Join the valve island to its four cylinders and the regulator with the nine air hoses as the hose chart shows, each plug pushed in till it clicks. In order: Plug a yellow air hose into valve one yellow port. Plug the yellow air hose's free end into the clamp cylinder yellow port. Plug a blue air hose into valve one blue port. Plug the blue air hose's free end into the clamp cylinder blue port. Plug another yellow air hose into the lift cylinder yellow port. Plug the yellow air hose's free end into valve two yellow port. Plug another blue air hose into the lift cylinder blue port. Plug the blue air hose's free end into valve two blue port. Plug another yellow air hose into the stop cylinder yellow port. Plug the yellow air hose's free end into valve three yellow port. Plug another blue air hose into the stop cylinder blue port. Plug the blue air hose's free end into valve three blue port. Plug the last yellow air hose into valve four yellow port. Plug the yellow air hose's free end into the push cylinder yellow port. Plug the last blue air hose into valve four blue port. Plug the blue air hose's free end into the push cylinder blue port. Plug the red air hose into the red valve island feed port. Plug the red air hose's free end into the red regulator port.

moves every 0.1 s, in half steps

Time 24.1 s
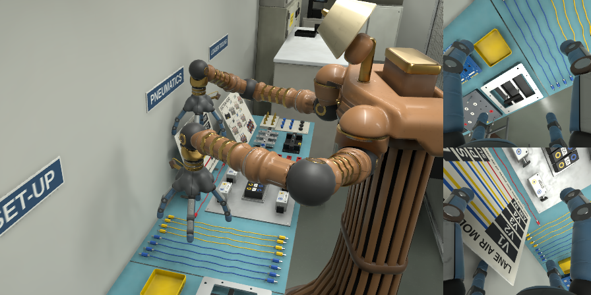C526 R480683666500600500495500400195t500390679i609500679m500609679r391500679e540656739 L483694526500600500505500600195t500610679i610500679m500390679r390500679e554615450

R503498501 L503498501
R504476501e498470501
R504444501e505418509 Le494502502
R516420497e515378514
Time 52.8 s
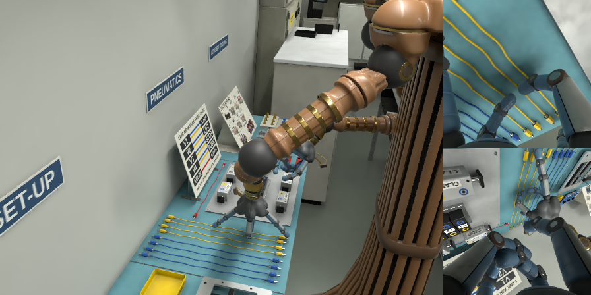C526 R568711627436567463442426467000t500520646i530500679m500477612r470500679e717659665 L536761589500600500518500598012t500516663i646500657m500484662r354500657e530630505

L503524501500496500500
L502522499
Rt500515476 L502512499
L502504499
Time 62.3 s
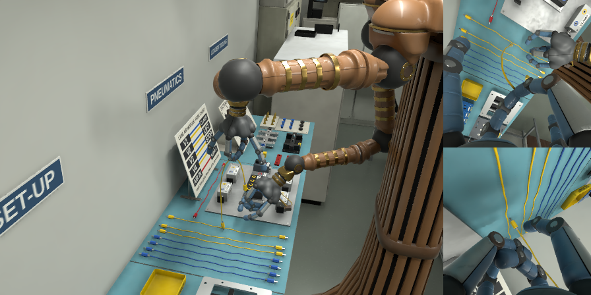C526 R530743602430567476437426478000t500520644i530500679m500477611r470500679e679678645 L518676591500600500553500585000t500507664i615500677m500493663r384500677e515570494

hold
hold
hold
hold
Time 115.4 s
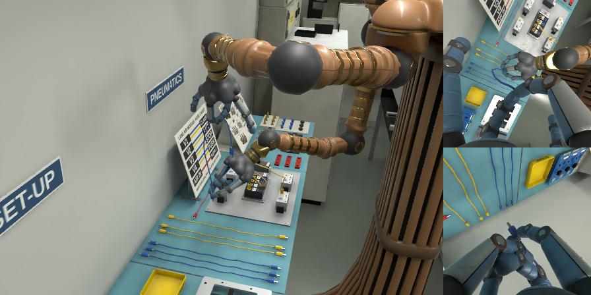C526 R499702581429563468441422479000t500524641i513500680m500479604r486500680e644681643 L505627576510592537551464578000t500507663i615500677m500492662r384500677e540551455

R546430566500494500500 L543432562525502494500
R554448579499492503500 L553452573522502493500
R558470586499490503500e572498467 L559472583517500494500
R560488592499488503500 L561486587514500496500
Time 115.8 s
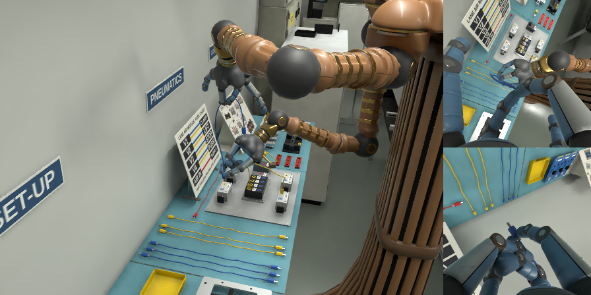C526 R511691596430562463443421476000t500524641i513500680m500478604r486500680e658681638 L515615591513585550549450571000t500507663i615500677m500493662r384500677e538554457

R561498594499488503500 L561494587512502497500
R562502593499488503500 L560498585512502497500
R562502593499488503500 L560500585512500497500
R561502591499488503500 L560500585512500497500
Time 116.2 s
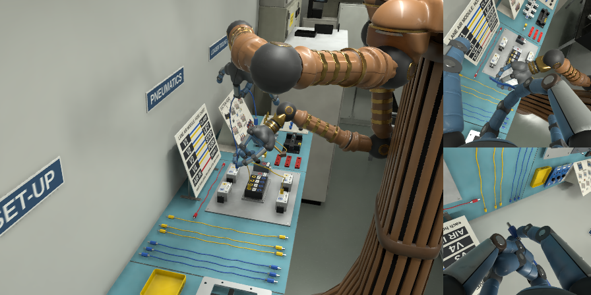C526 R524690616432560457448420471000t500524641i513500680m500478604r486500680e671679632 L528615610515581557549444567000t500507663i615500677m500493662r384500677e530554466

R561502591501488502500e526496508 L563500586512500497500
R562502593501486502500e518498514 L561500587512500497500
R564502595499486503500 L561500587512502497500
R562502596498488501500 L561500587511502498500
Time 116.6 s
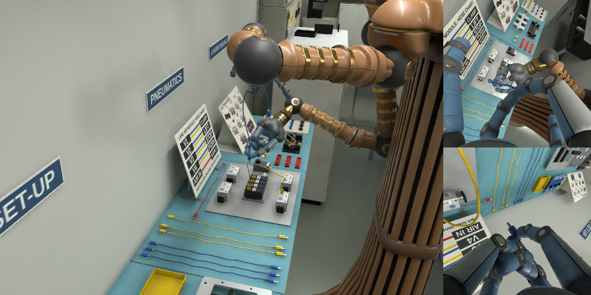C526 R538690635435558451453419466000t500524641i513500680m500479604r486500680e677678632 L541615628518575563548437561000t500507663i615500677m500493662r384500677e522554480

R562502593498488501500 L562498584511500498500
R562504593499486503500e491506524 L562500584511500498500
R560514590499486503500e489506528 L559512583509500499500
R553530582498488501500 L555528577
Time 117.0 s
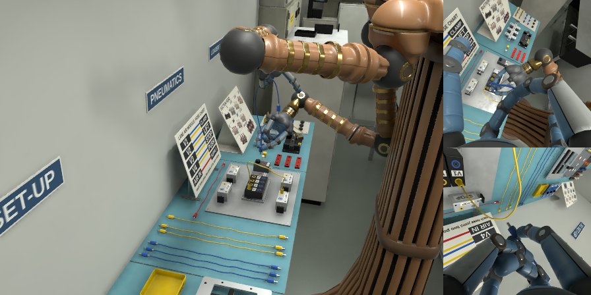C526 R551691654439556444458417462000t500524641i513500680m500478603r486500680e677678635 L554615647519571568547432557000t500507663i615500677m500493662r384500677e514553499

R534562554498492501500 L535558549493500504500
R510592524 L513588520481500507500
R498606501500498500500 L497602499474500507500
R494606490 L492602491472500508500
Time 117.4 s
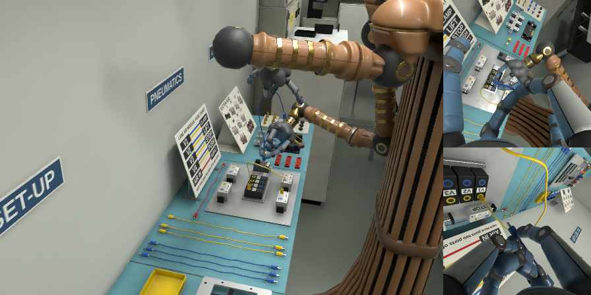C526 R555709661441555441461416462000t500524641i513500680m500478604r486500680e676678636 L557633653517579559549441564000t500507663i615500677m500493662r384500677e510556516

R492598486 L493596488475500509500
R493590488 L495588489476500508500
R495578492 L495574492478498507500
R496566493 L496562493481498507500
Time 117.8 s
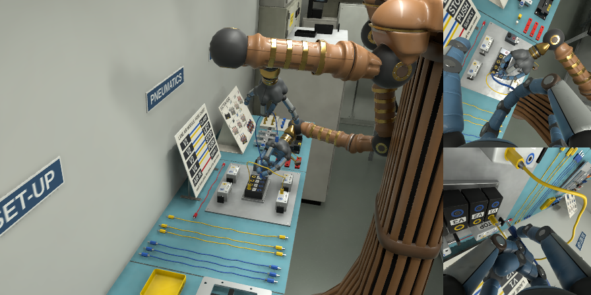C526 R553729659441555441461416462000t500524641i513500680m500479604r486500680e676678636 L555653651513589544552456573000t500507663i615500677m500492663r384500677e509559528

R497552495 L499548494484500505500e498502539
R497538495 L500536496490500504500e500502531
R500518496 L500520496495500503500
hold
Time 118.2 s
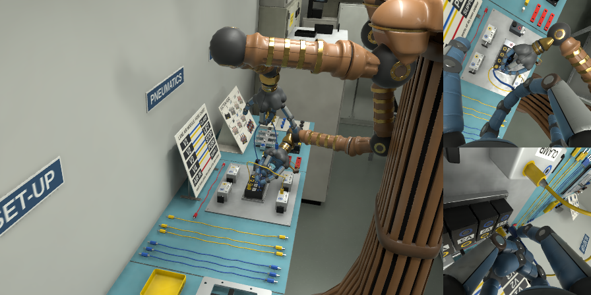C526 R551738658441555441461416462000t500524641i513500680m500478603r486500680e675679637 L554662650510592537553463577000t500507663i615500677m500492663r384500677e509560535

R503498498
R503498498502500499500
hold
hold
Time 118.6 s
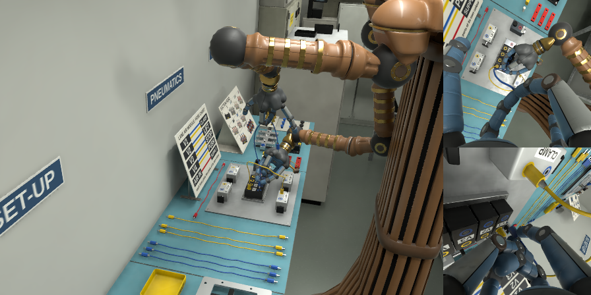C526 R552738658441556441460417461000t500524641i513500680m500478603r486500680e675679637 L554661650510592537553464577000t500507663i615500677m500492663r384500677e509560535

hold
hold
hold
R501498497 L504498495
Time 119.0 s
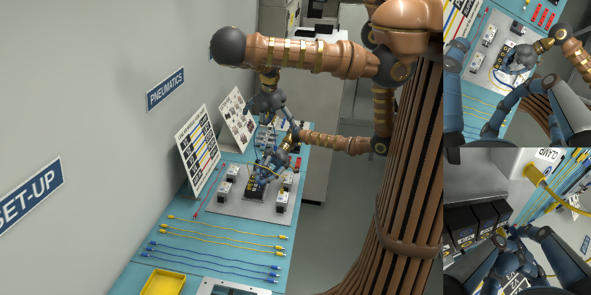C526 R552738658441556441460417461000t500524641i513500680m500478604r486500680e675679637 L554662650510592537553464577000t500507663i615500677m500492663r384500677e509560535

hold
hold
hold
hold
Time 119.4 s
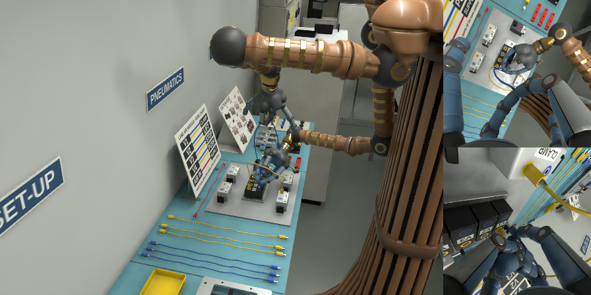C526 R552738658441556441460417461000t500524641i513500680m500478603r486500680e675679637 L554661649510592537553464577000t500507663i615500677m500492663r384500677e509560534

hold
hold
hold
hold
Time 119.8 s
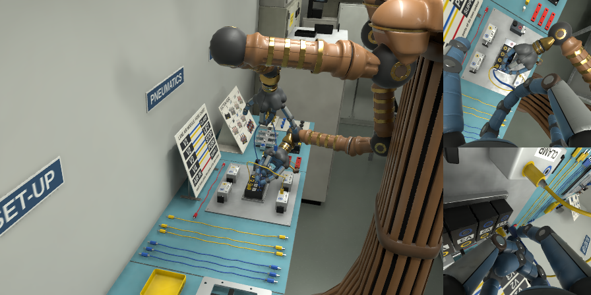C526 R552738658441556441460417461000t500524641i513500680m500478603r486500680e675679637 L554661649510592537553464577000t500507663i615500677m500492663r384500677e509560534

R503504498498500501500 L502502499
R503508498 L502508499
R503508498499500503500 L502508499
R501506497 L502506496
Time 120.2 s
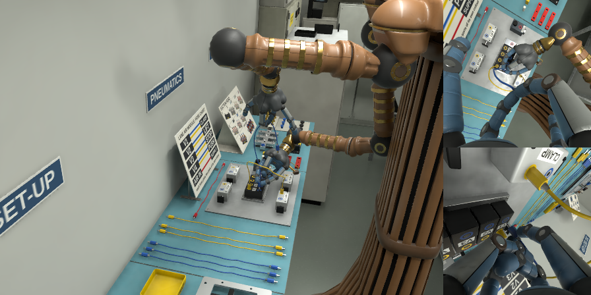C526 R552739658441555441461416462000t500524641i513500680m500478603r486500680e675679637 L554663650510592537553464577000t500507663i615500677m500492663r384500677e509561535

R502506499 L502506496
R502506499 L503506498
R502506499 L502506499
R502506499 L502506499
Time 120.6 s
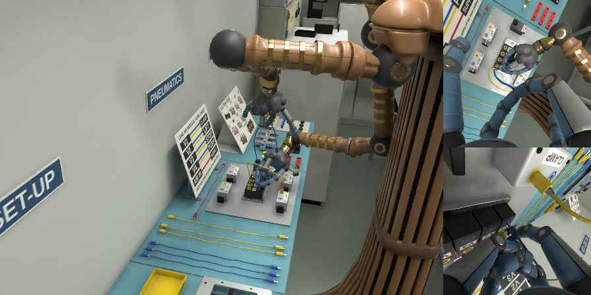C526 R552741658440554441461416462000t500524641i513500680m500478603r486500680e675679637 L554664649510592537553464577000t500507663i615500677m500492663r384500677e508562535

R502508499 L502508499
R502512499 L503510498
R503514498 L503510498
R503514498 L503508498
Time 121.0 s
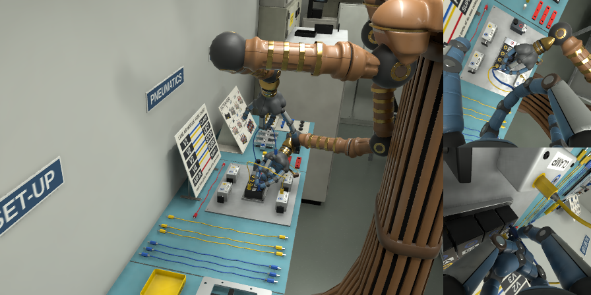C526 R552743658440554441461416462000t500524641i513502679m500478603r486502680e674679637 L554667649510592537553464577000t500507663i615500677m500492663r384500677e508564535

R502516499 L502504499
R502518499
R503516498
R503514498
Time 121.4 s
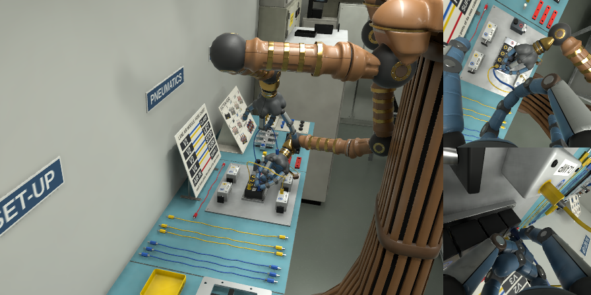C526 R552745658440554441462416462000t500524640i513505679m500478603r486506680e674679638 L554667649510592537553464577000t500507663i615500677m500492663r384500677e508564535

hold
R501508497
hold
hold
